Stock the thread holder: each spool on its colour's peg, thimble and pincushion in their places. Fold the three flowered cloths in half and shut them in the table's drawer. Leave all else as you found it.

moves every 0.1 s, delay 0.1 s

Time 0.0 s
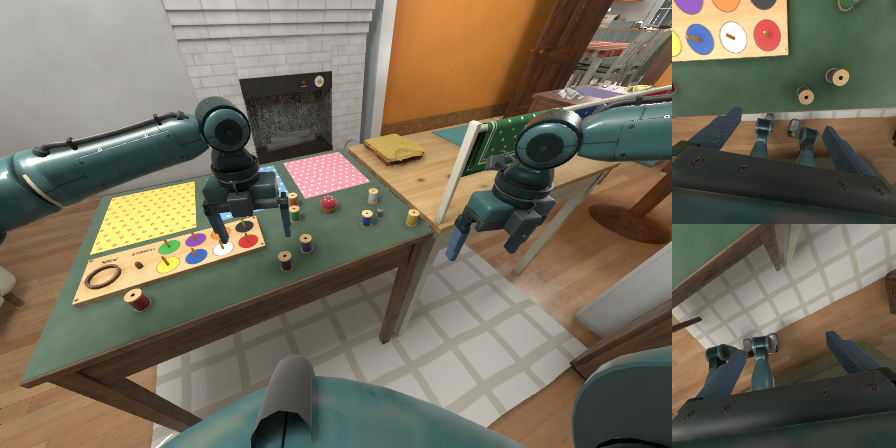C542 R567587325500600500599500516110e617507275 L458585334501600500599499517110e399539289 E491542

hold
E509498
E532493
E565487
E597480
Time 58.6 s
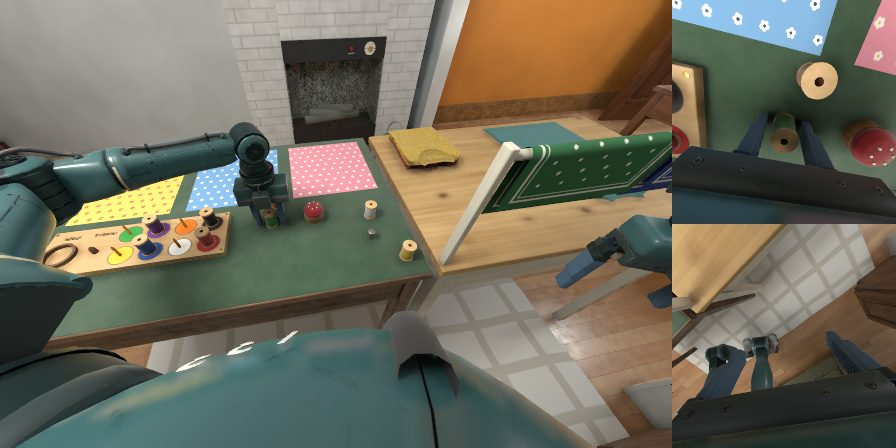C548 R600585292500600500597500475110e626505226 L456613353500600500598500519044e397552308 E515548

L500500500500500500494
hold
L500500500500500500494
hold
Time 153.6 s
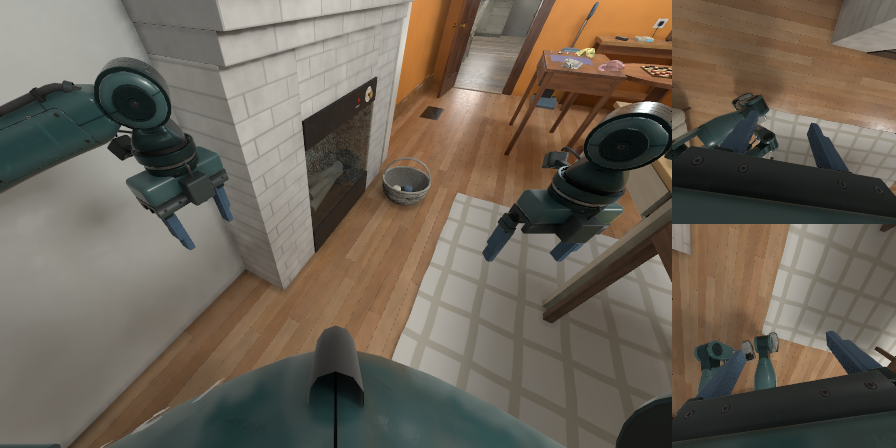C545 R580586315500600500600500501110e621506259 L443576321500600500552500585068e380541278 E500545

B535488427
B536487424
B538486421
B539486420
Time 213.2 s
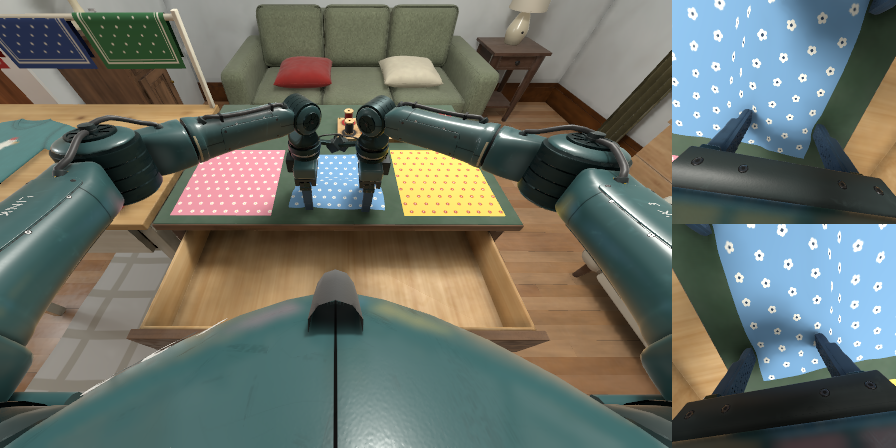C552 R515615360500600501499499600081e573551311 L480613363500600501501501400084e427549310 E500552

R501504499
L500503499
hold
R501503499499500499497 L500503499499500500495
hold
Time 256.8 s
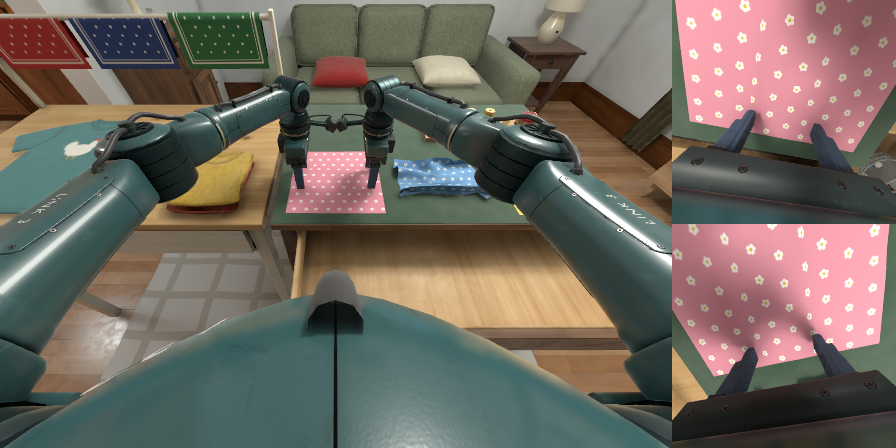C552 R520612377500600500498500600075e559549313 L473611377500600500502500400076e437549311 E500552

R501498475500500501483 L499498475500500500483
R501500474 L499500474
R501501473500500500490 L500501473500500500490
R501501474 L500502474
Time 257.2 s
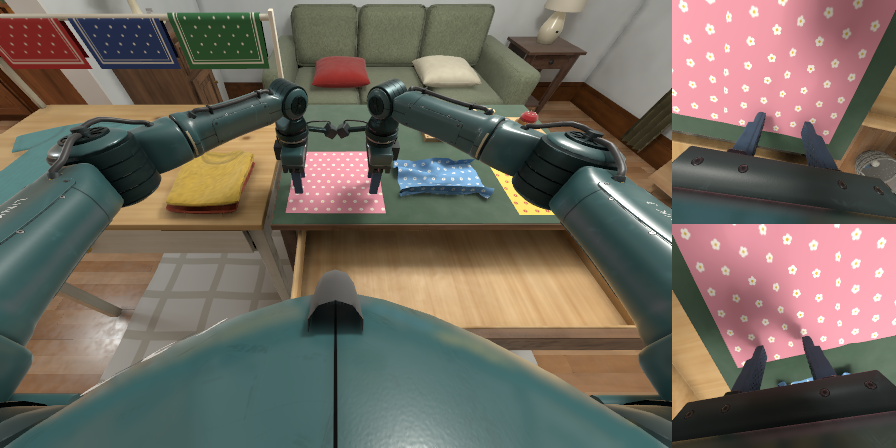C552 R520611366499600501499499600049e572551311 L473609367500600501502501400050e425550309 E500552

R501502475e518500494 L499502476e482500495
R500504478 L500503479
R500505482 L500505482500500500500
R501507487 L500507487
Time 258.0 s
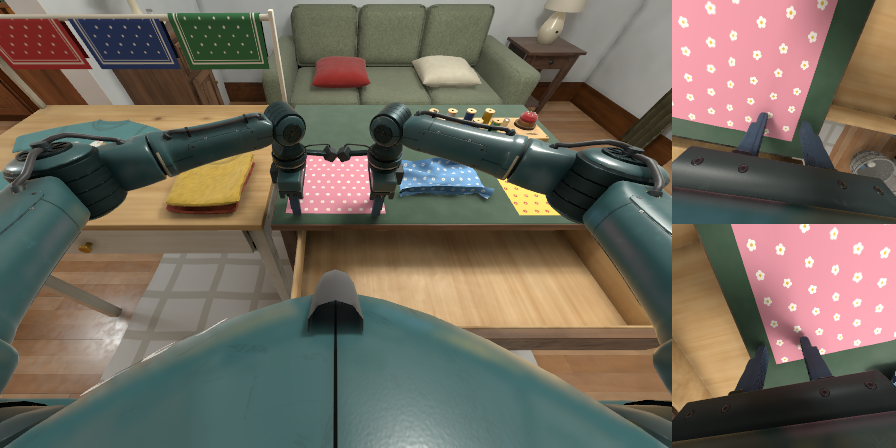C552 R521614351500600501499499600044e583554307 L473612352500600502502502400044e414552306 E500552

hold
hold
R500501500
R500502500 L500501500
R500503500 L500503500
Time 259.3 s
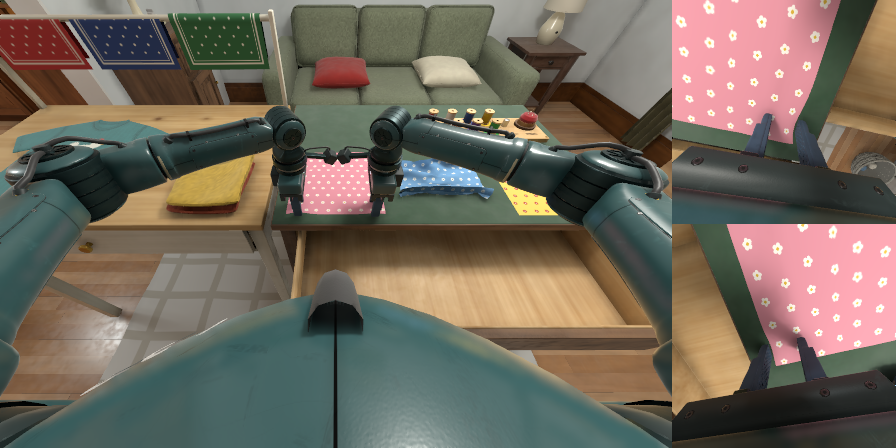C552 R521615352499600502499498600033e583554307 L474614352500600502502502400029e414553306 E500552

L500504499499500500510
hold
L499503499
L499503500
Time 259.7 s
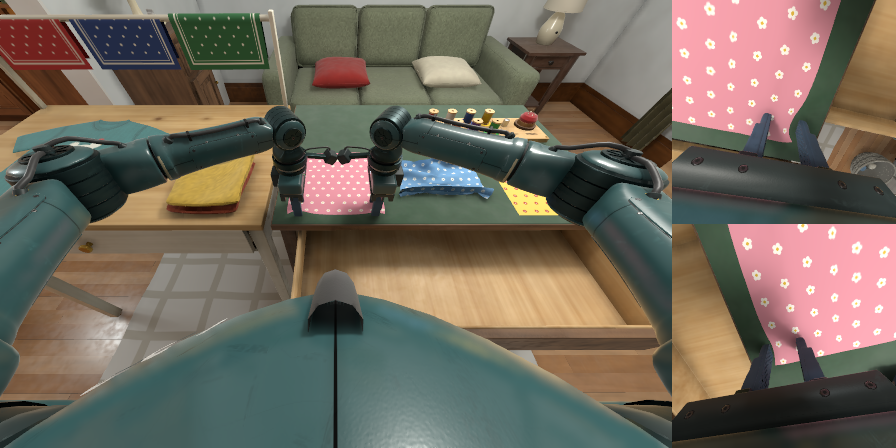C552 R521615352499600502498498600033e583554307 L474614352500600502502502400036e414553306 E500552

R500504499499500500503
R500504499499500500497 L499503500499500500495
hold
R500503499
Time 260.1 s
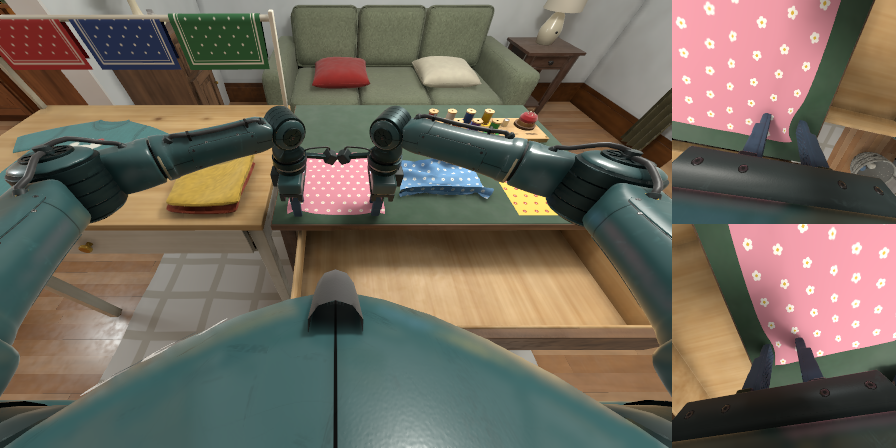C552 R521615352499600502498498600030e583554307 L474614352501600502502502400036e414553306 E500552

L499504500500500501500
hold
hold
R500504498499500500496 L499503499499500500496
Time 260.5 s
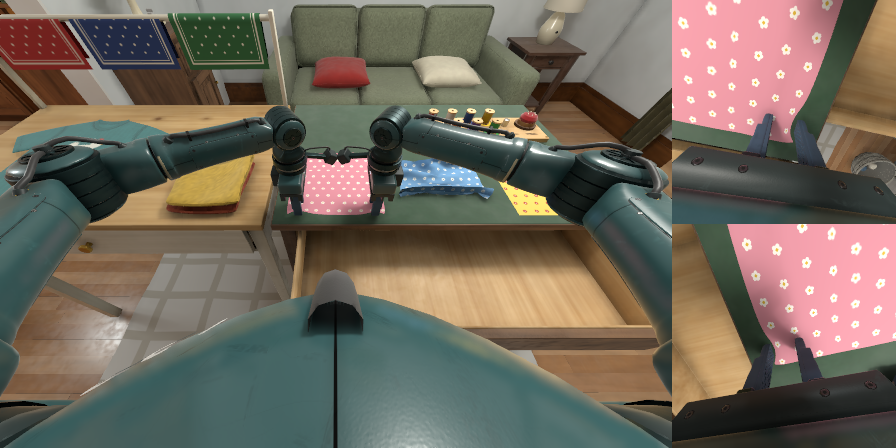C552 R521615352499600502498498600030e583554307 L474614352500600502502502400031e414553306 E500552

hold
R500503498
hold
L499504499
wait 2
R500502499 L499502499
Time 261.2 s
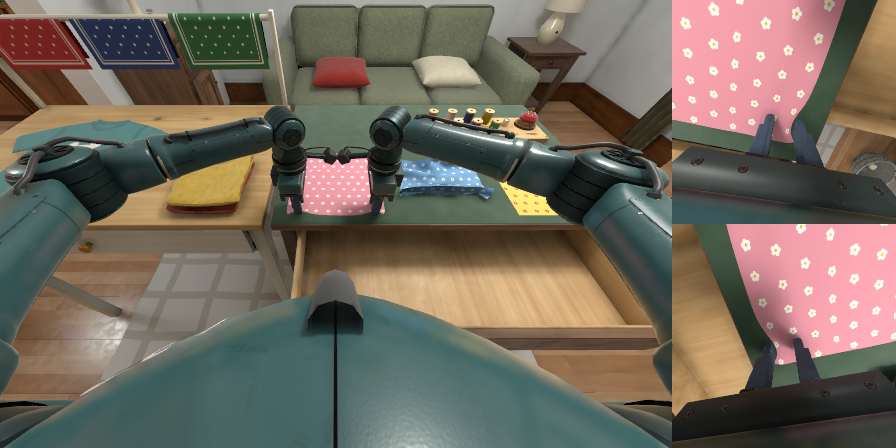C552 R520615351499600502498498600027e583554307 L474614352500600502502502400027e414553306 E500552

R500500499 L499500499
R500498499 L499498499
R500496500 L500497500
R500496503 L500496502
R500497504 L500497503
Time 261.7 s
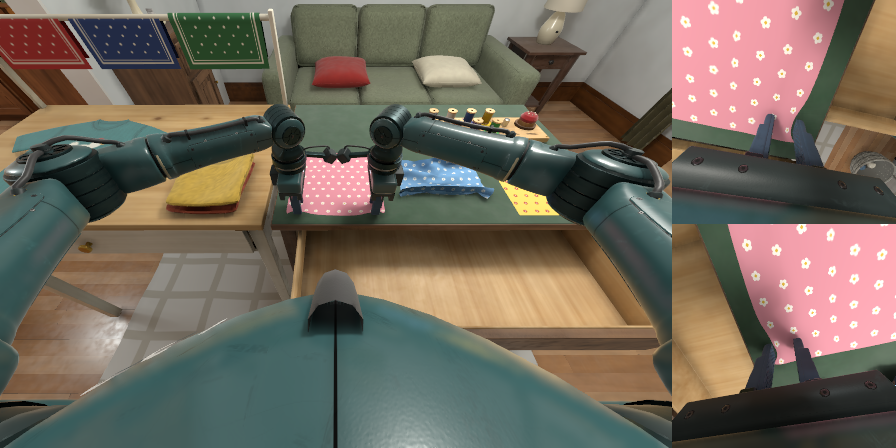C552 R521614351500600501498499600026e583554307 L473613352500600502502502400027e414553305 E500552

R500499504 L500499504
R500499504 L501499505
R500500504 L501499505
R500500503 L500500503
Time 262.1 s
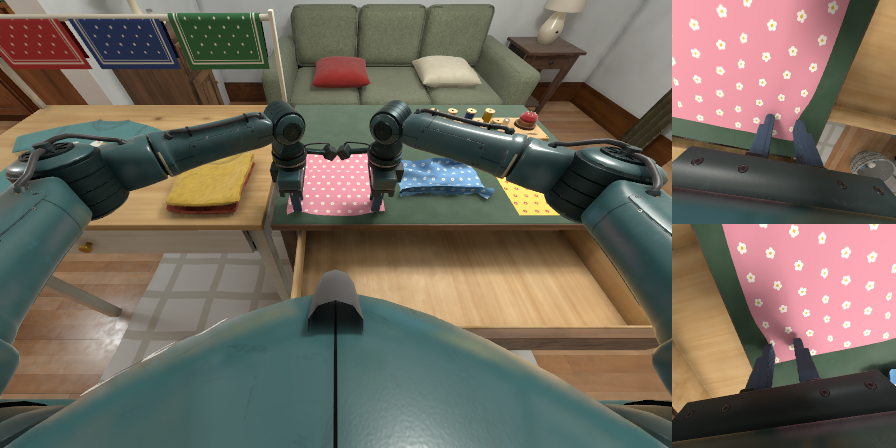C552 R521613353500600501498499600026e582553308 L473612353500600501502501400027e415552306 E500552

R500500502 L499500502
hold
hold
hold
R500502500 L500502500
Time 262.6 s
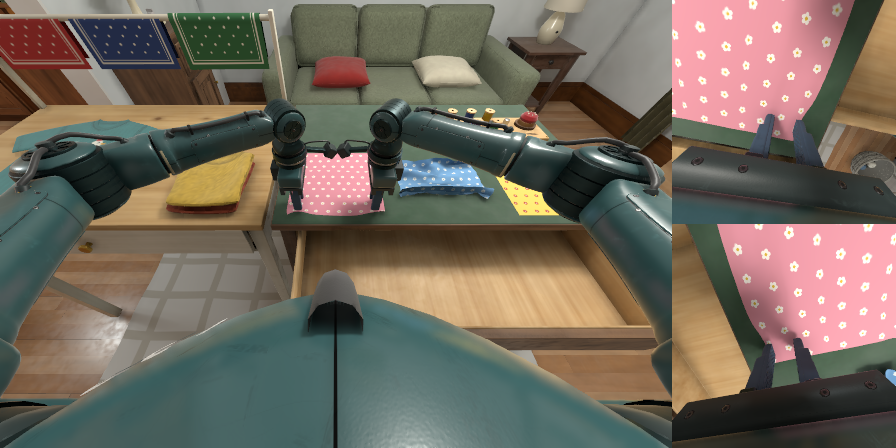C552 R521613354500600501498499600026e582553308 L473612354500600501502501400027e415552306 E500552

R500505500 L500505500
R500507500 L500507500
R500506500 L500506500
R500505500 L500505499
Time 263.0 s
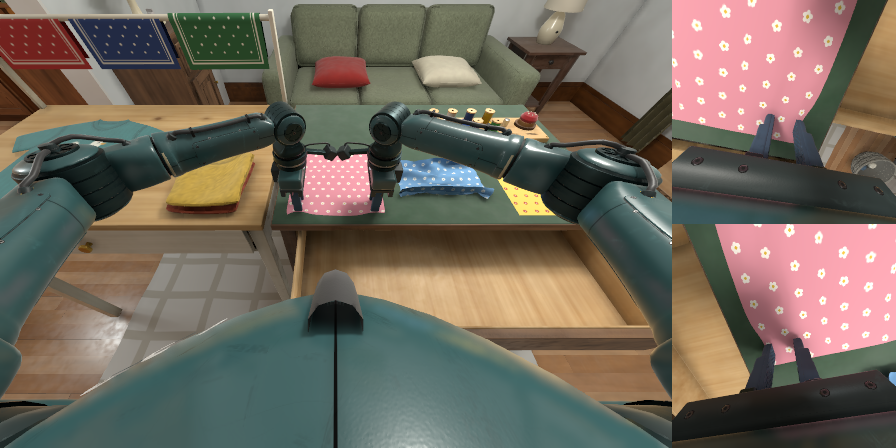C552 R521615354500600501498499600026e581554308 L473614354500600502502502400027e416553306 E500552

hold
R500504499 L500504499
R500504497 L500504497
R500503494 L500504494
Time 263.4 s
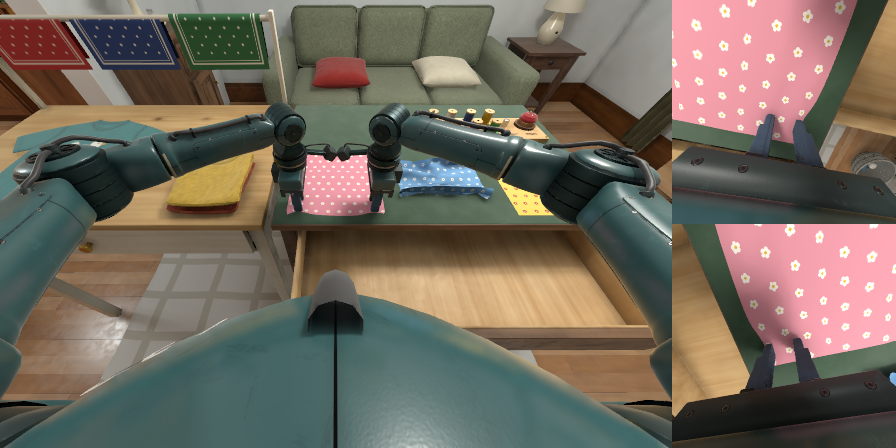C552 R521615354500600501498499600026e581554308 L473614354500600502502502400027e416553306 E500552

R500503491 L500503491
R500503490 L500503489
R501503488 L500503487
R501503487 L500504487
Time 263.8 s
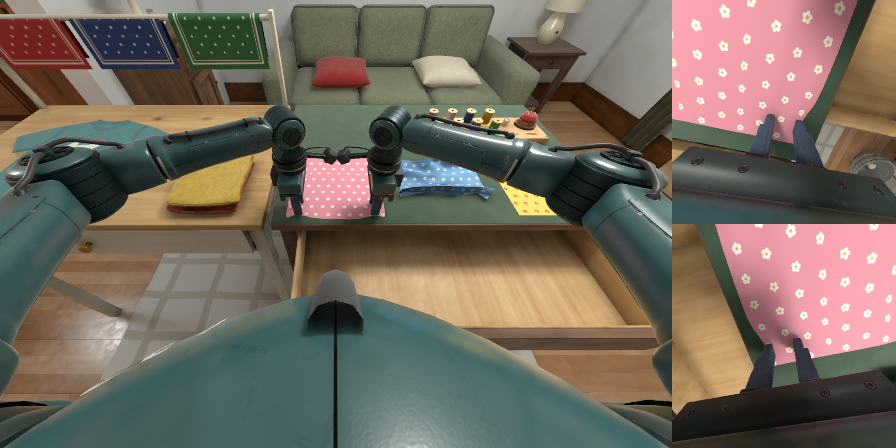C552 R520615350499600502498498600026e583555307 L474614351500600502502502400027e414553305 E500552

R501503486 L499504486
R500503486 L499504485
R500503486 L500504485
R501503486 L500504486
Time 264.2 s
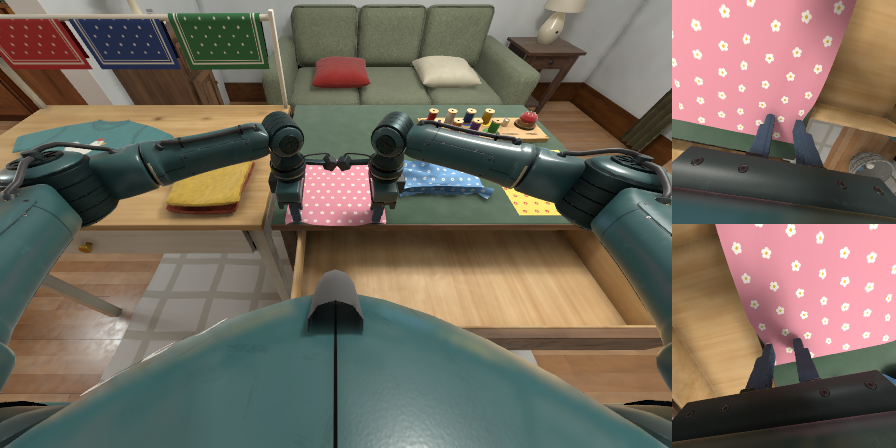C552 R521615345499600502498498600026e586555306 L474614346500600502502502400026e411554304 E500552

R501503488 L500503487
R501503489499500499500 L499503488
R500503490 L499503490
R501503491 L500503491
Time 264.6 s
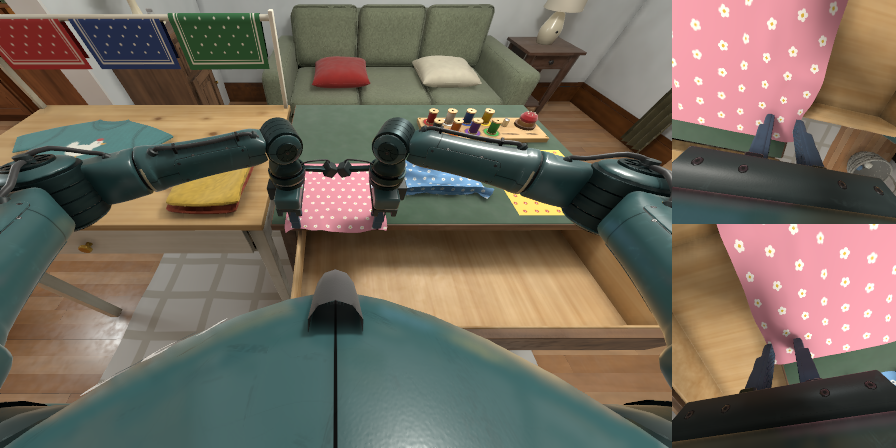C552 R521615340500600502498498600027e588556305 L474614341500600502502502400027e409555303 E500552

R501503493 L500503493
R501503495
L499503497
hold
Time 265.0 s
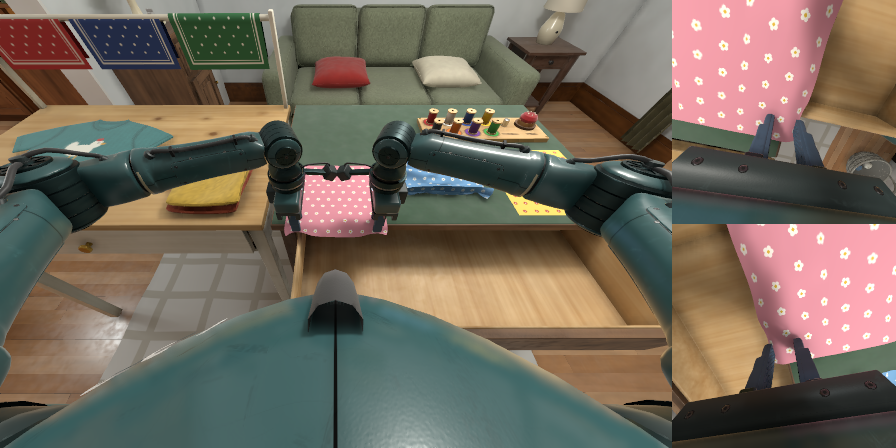C552 R521615338500600502498498600027e589556304 L474614339500600502502502400027e408555302 E500552

hold
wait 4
R501501499499500500503 L499502499499500500503
R501500499499500500508 L500500498499500500507
R500497499501501500500 L500497497500500501500
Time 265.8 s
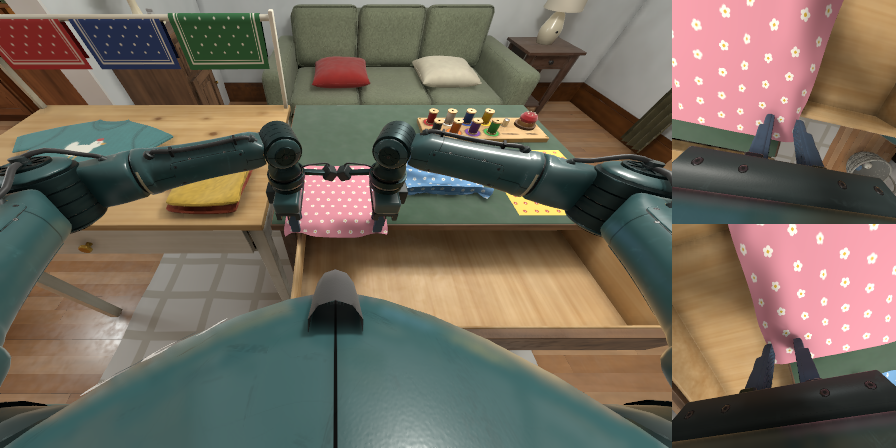C552 R521615338500600502498498600030e589556304 L474614339501600502502502400028e408555302 E500552

R499494498503501500506 L501494498502500501506
R498493496506500500500 L502493496506500500500
R496494494509500500505 L503494494510500500506
R495497492512500499500 L504496491512500500500
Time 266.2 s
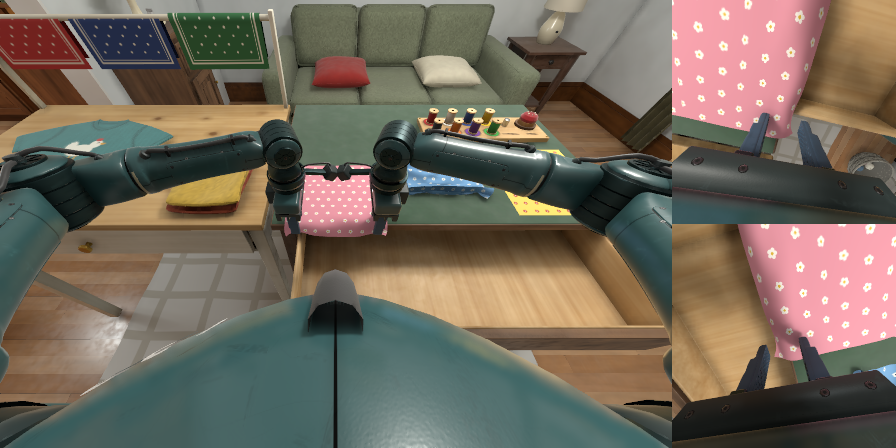C552 R520613337500600506498494600041e590555303 L474612337500600506502506400040e407554302 E500552

R495498491514500499504 L504498490514500500504
R495499490515500500500 L505498490515500500500
R495499491516500500500 L505498490516500500500
R496500493516500500500 L504500492516500500500
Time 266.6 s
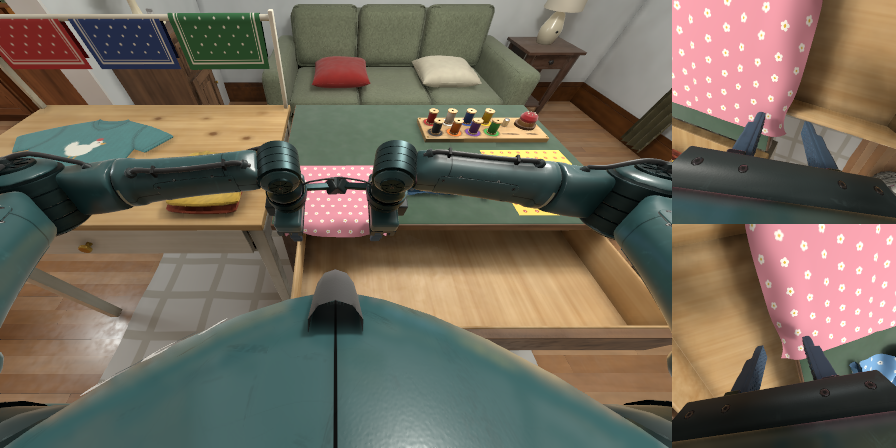C552 R518611333500596527498473596050e593556302 L476610333499596527502527404050e404554300 E500552

R496502494515500500500 L503502494515500500500
R498504497515500500500 L503503497515500500500
R499506500516500499500 L502505499516500500500
R500507501516500499500 L501507500516501500500
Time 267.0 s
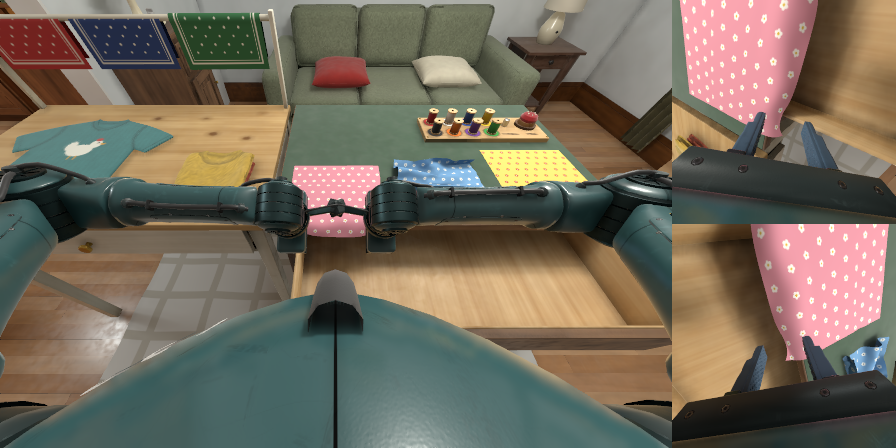C552 R516612331499587549499451587050e593559301 L478610331499587549502549413050e404557299 E500552

R500507501515500500500 L500507501515501500500
R500506501515500500500 L500506501515500500500e503509499
R500506501515499500500e496509499 L500506501515500500500e505509499
R500506501514499500500 L500505501514500500500
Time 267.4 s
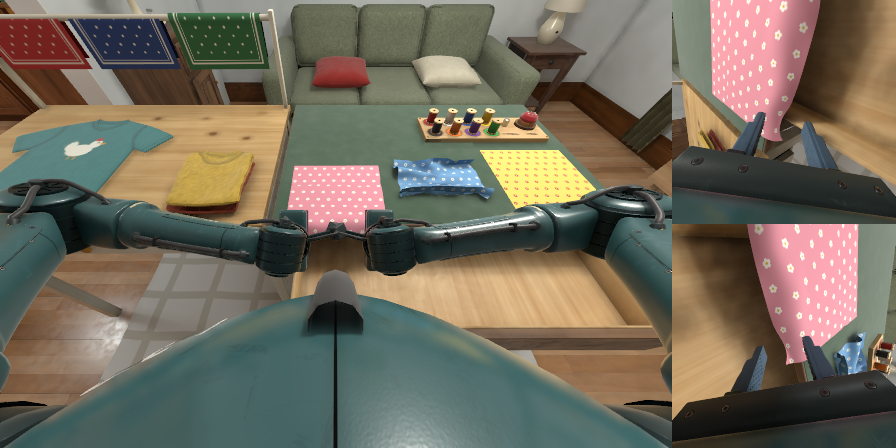C552 R516614331499573568499432573050e592564300 L478613331499573568501568427050e405561298 E500552

R500505500512500500500 L500504500512500500500
R501504500509500500500 L500503500509500500500
R501502501505500500500 L500502500505500500500
L500501500502500500500
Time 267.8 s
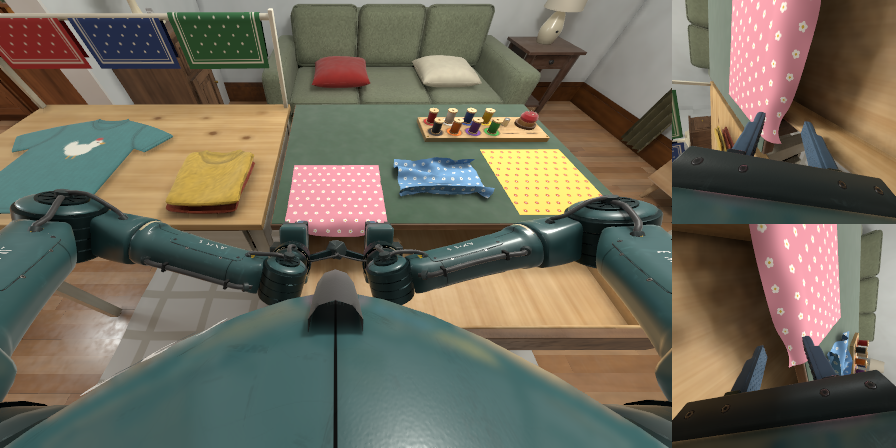C552 R516616331498559580499420559050e591567299 L478615331499559581501581441050e406565298 E500552

L500501500501500500500
hold
L500500500
hold
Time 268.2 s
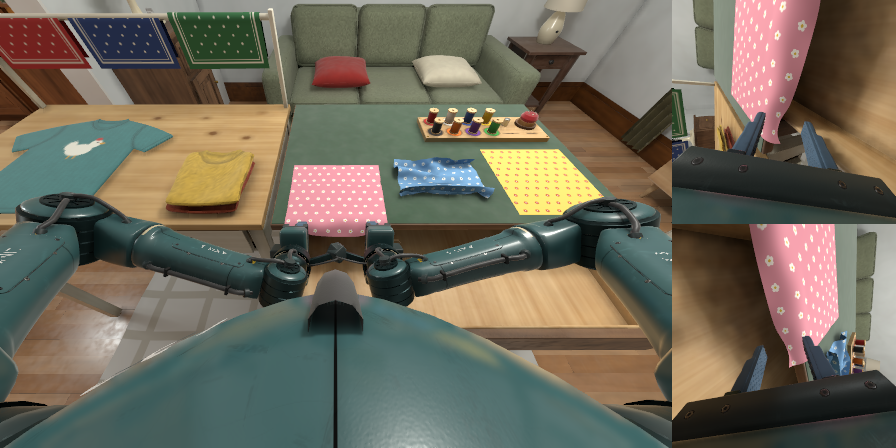C552 R516616331498558581499419558050e591567299 L478615331499557582501582443050e407566297 E500552

R499500501 L500500502
R500500502 L500500503
R500501505 L500501505
R500501507 L500502506
R500501508501500500500 L500502508
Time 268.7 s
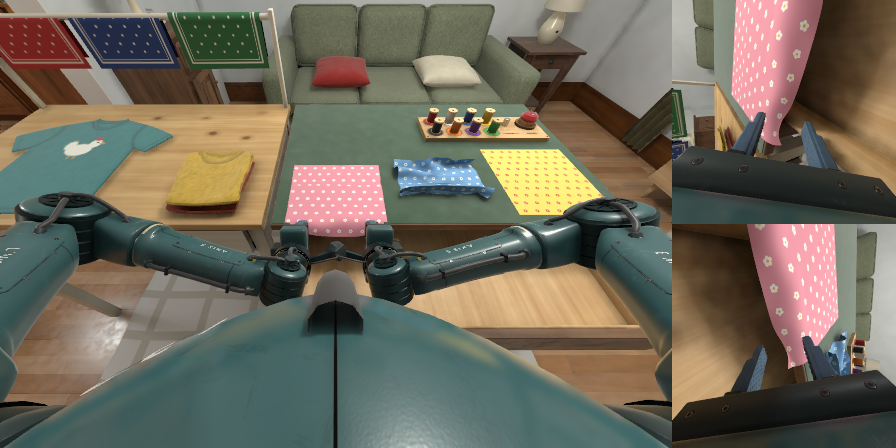C552 R516616332498558581499419558050e591567299 L478615332499557582501582443050e407566297 E500552

R500501509501500500497 L500501509500500500497
R500501509 L500500510
R500499509500500500492 L499500509500500500492
R500498508 L500499508
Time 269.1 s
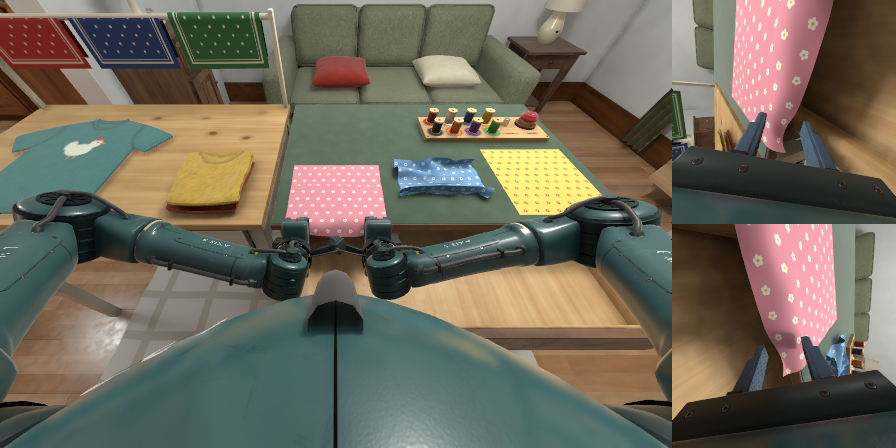C552 R516617336498557582499418557047e591567299 L478616336499557582501582443047e406565298 E500552

R500497506500500500477 L500497506500500500477
R500495502 L500495502
R500494499 L500494499
R500495497 L500495497
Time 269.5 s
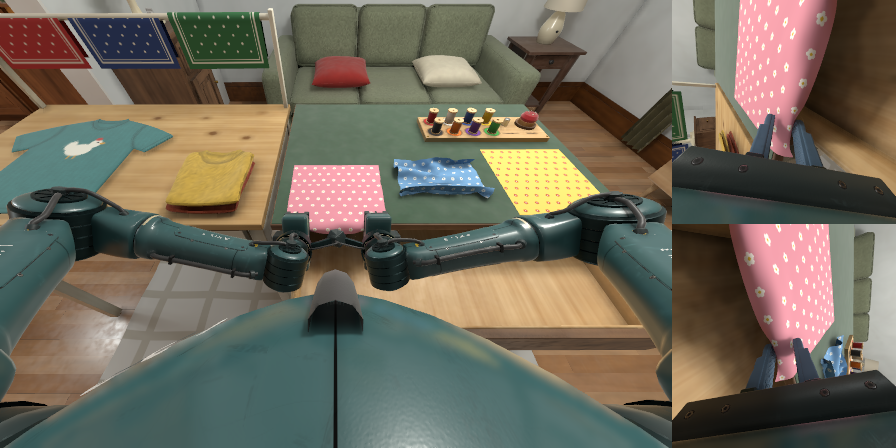C552 R516615339498558582499418558021e591566299 L478615339499557582501582443022e406564298 E500552

R500496496 L500497496
R500498496 L500498496
R500500497 L500499497
Le501496502
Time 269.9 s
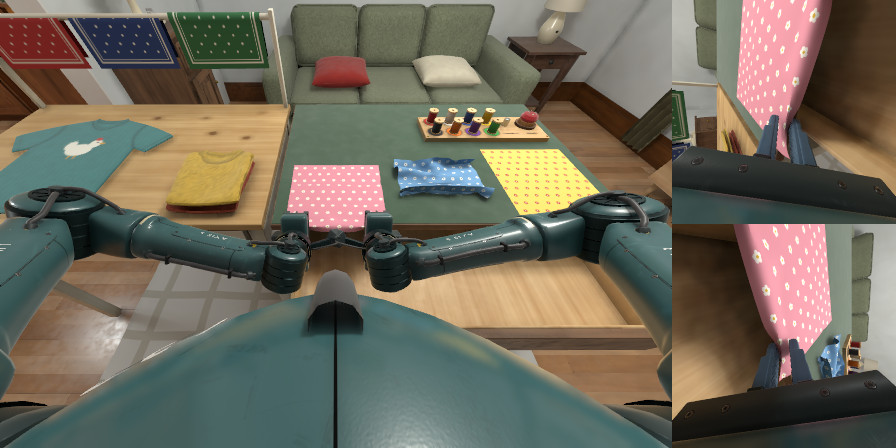C552 R516614337498557582499418557016e591565299 L478613337499557582501582443016e406564298 E500552

hold
hold
R500500500500500500484 L500500499500500500484
hold
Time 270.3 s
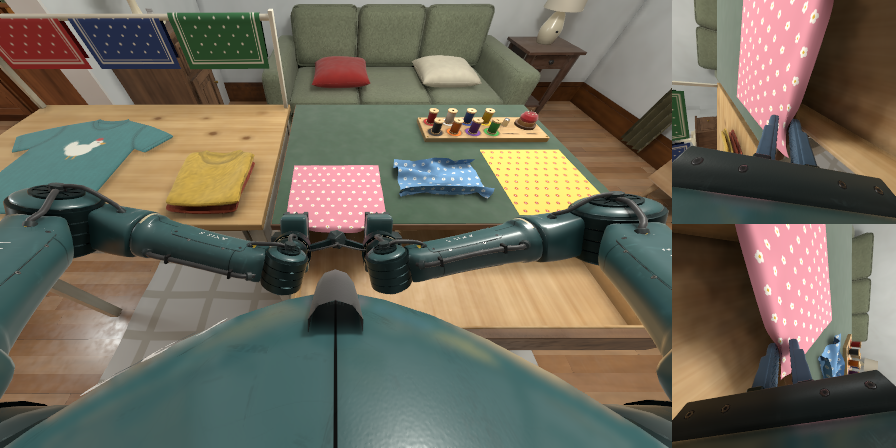C552 R516614337498557582499418557016e591565299 L478613337499557582501582443016e406563298 E500552

L500500500
hold
hold
hold
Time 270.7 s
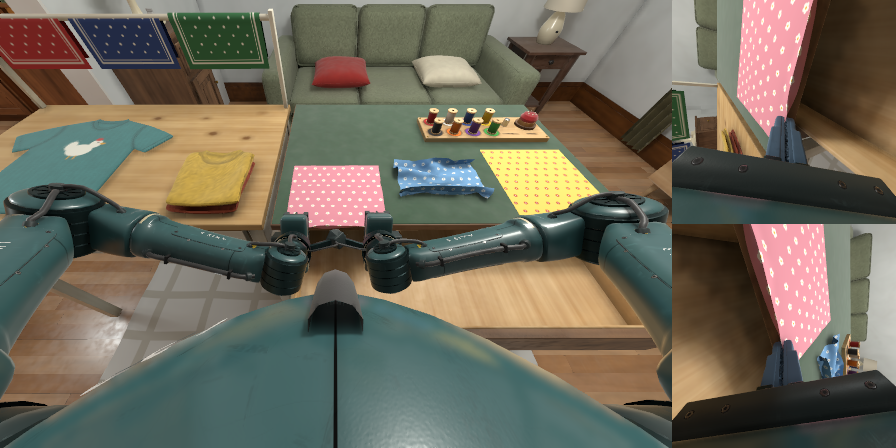C552 R516613337498557582499418557002e591565299 L478613337499557582501582443002e406563299 E500552

hold
hold
R500499497497500500500 L500497499498500500500
R500495496495500500500 L501493498496500500500
R501489495492500500500e502487504 L501487497494500500500
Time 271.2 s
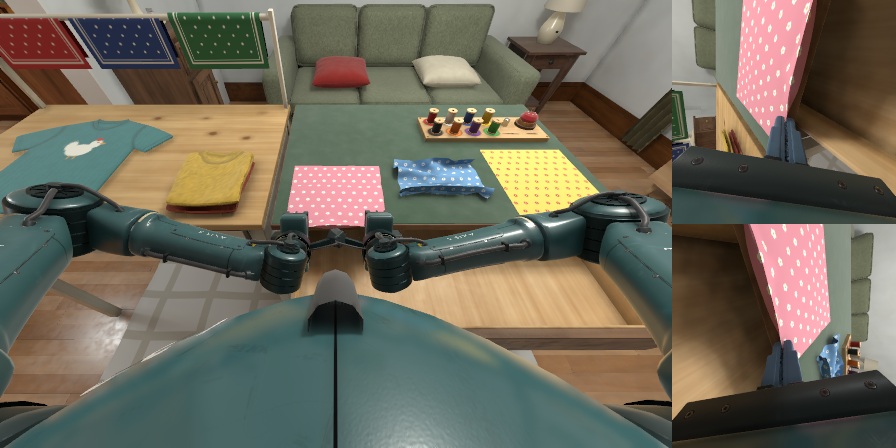C552 R516613336498559581499419559002e591565299 L478612337499559581501581441002e406563299 E500552

R502483494490500500500 L501482495491500500500
R502477492489500500500 L501478493489500500500
R502474491487500500500 L502475491487500500500
R503474490486500500500 L504473491486500501500
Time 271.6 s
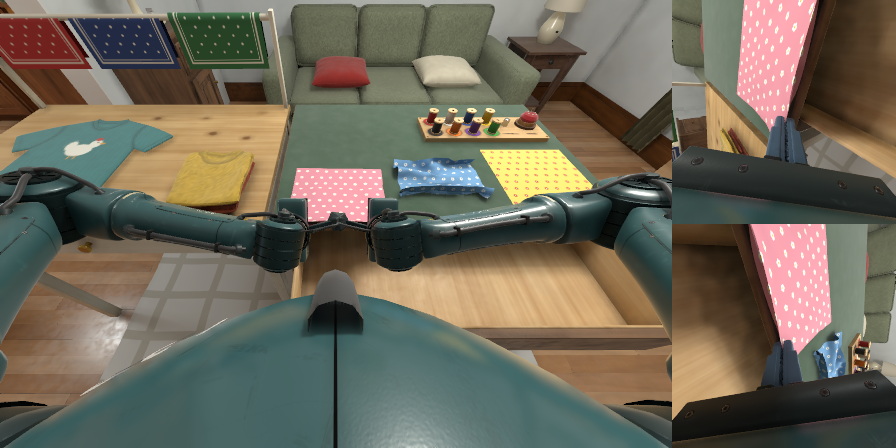C552 R517605334498570571499429570002e593559301 L478604334499570571501571430002e405558300 E500552

R505474490486500500500 L505473491486500501500
R507474490486500500500 L507474490486500500500
R507474489485500500500 L508475490486499500500
R508474489485500500500 L508474490485499500500
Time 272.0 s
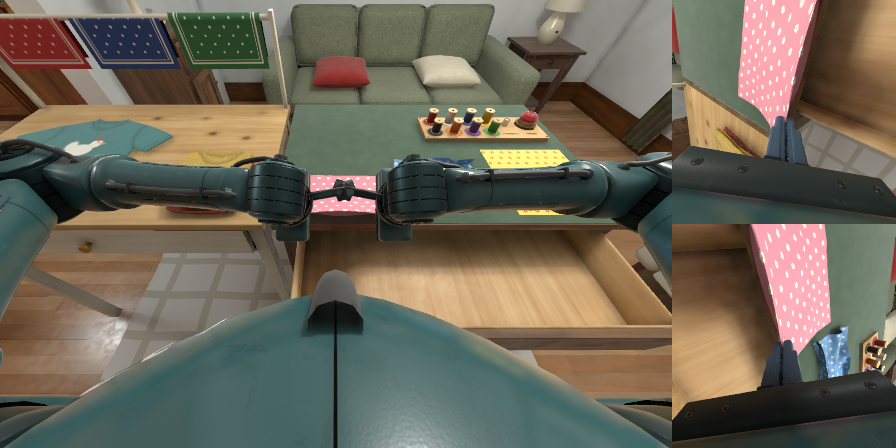C552 R520593329498584554499446584002e596551301 L481592330499583555501555417002e406551302 E500552

R507474489485500500500 L508474489485500500500
R507474488485500499500 L508474489485500500500e510479507
R508473488486500500500 L508474489485500500500e508469506
R508473489486500500500 L507473489486500500500
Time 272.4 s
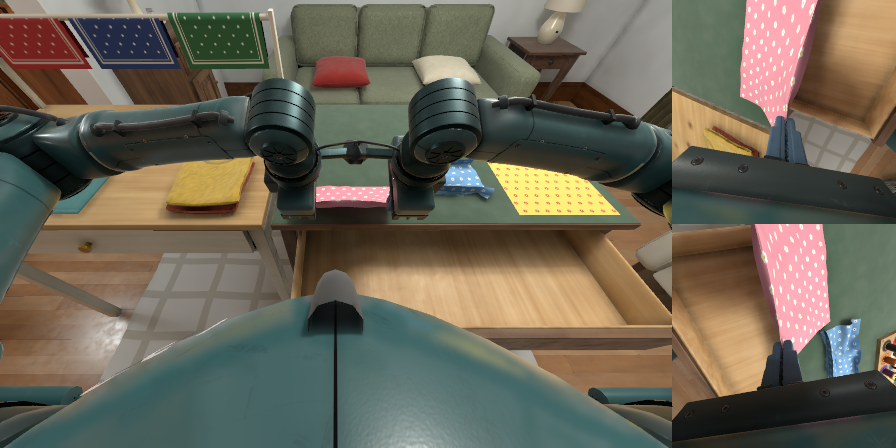C552 R523582324499594534498466594002e598544301 L485580325499594535502535406002e411543306 E500552

R508473489485500500500e504474499 L508473489486500500500e509468503
R507474489486500500500e504467497 L507474490486500500500e508464501
R507472489487501500500e503471496 L507472490486500500500e509469500
R506475490488500500500e502477496 L507475490488500500500e509477500
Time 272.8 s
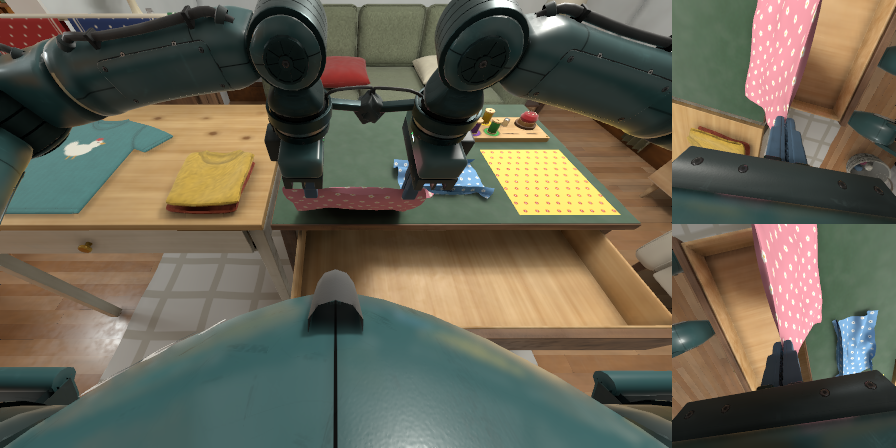C552 R527569320500599514498486599002e600532300 L488568320500599515502515401002e414529307 E500552

R505479492489500500500e502480496 L506479492490500500500e508480499
R504485494492500500500e501484496 L504486495492500500500e504486499
R502491496496500500500e501489497 L502491497495499500500e504494500
R501496499498500500500e502495498
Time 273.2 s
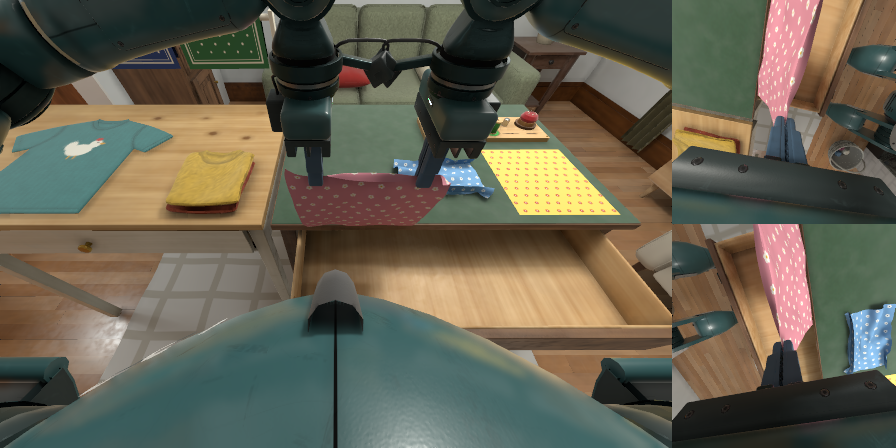C552 R529561317500600500498500600002e601523299 L491560317500600501502501400002e417520307 E500552

hold
L500500500
hold
hold
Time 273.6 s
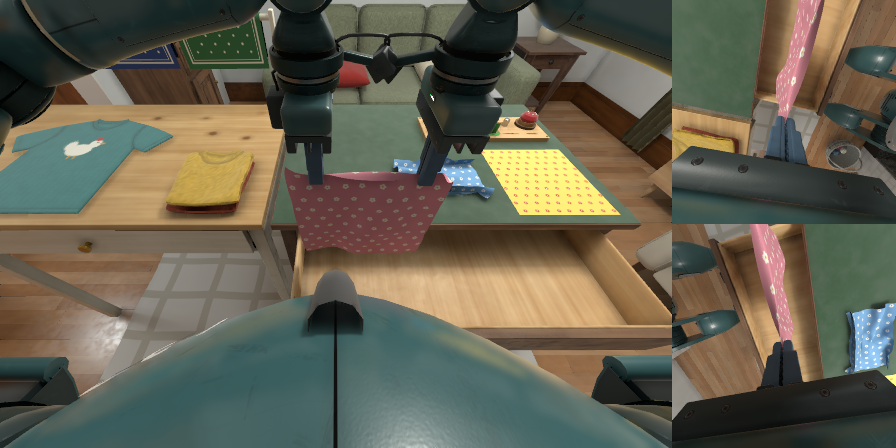C552 R529560317500600499498501600002e601522298 L491559317500600500502500400002e418520307 E500552

hold
R500504501 L500504501
R500508502 L500508502
R500515503 L500515503
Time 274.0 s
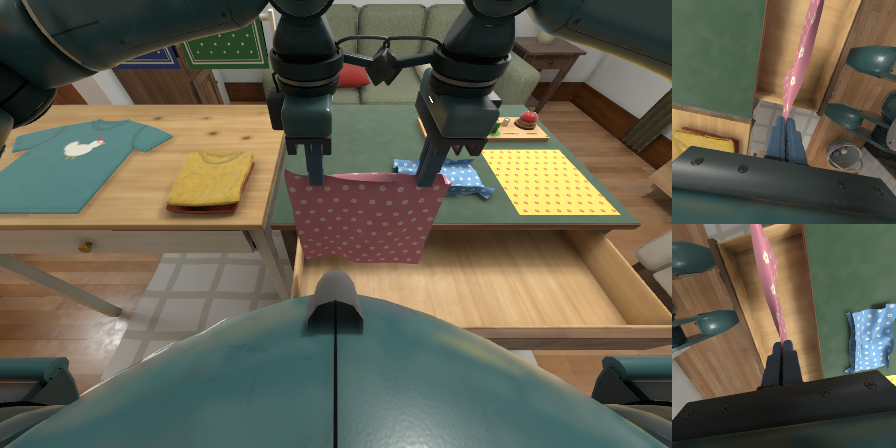C552 R529562317500600499498501600002e601522299 L491560317500600500502500400002e418520307 E500552

R500521504 L500521504
R500526506 L500526506
R500528507 L500529507
R500529506 L500529506
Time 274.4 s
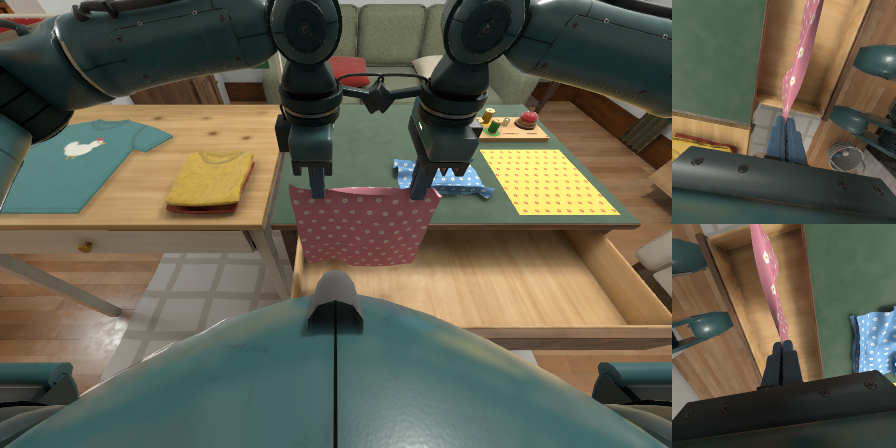C552 R529571319500600499498501600002e601527299 L491570319500600500502500400002e417525308 E500552

R500529505 L500529504
R500527502 L500527501
R500525500 L500525499
R500522495e502507498 L500521495500501500500e497509500
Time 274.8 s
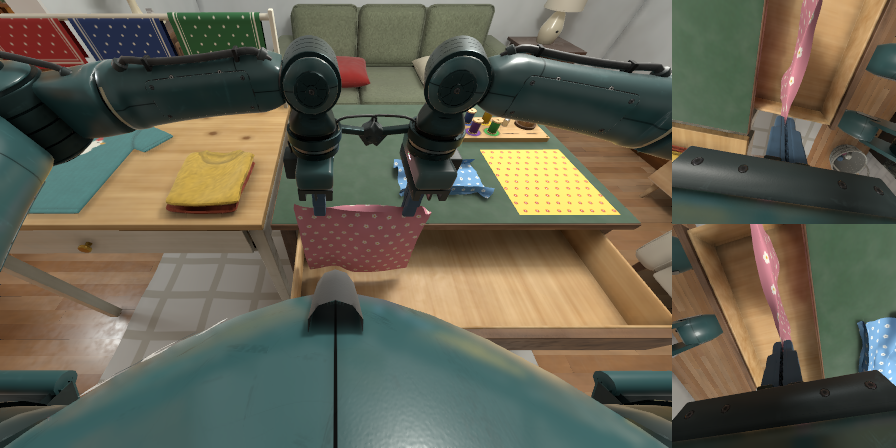C552 R529582320500600499498501600002e601533299 L491581321500600500502500400002e417532308 E500552

R500519491 L500519491e499507500
R501516487 L500516487e499507500
R500513485 L500513484e498505500
R500511483 L500511482
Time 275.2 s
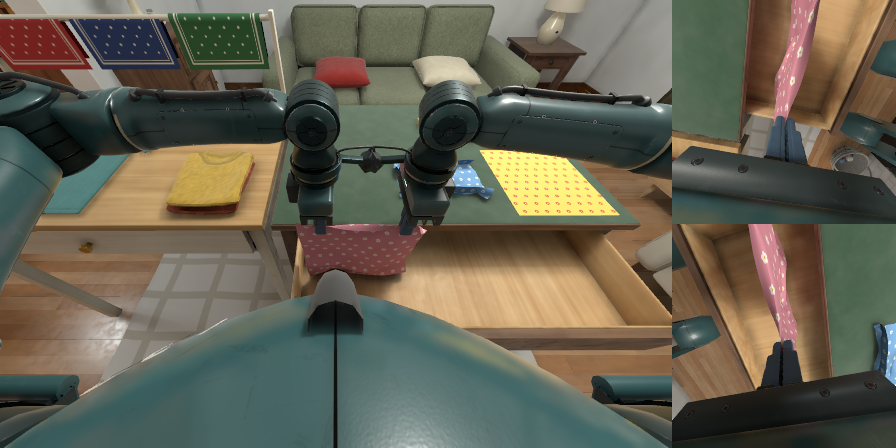C552 R529592316500600499498501600002e603537298 L491591316500600500502500400002e416536308 E500552

R500511481 L500510481
R500512480 L500511481
R500513481 L500513481
R500514482 L500514482
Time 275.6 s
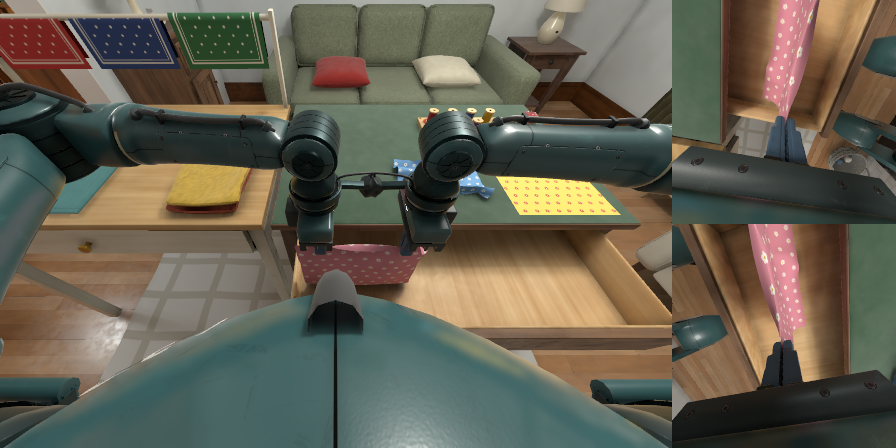C552 R529597308500600500498500600002e604539297 L491595308500600500502500400002e416538308 E500552

R500514483 L500514483
R500514484 L500514483
R501515483 L500515483
R500515483 L500515484
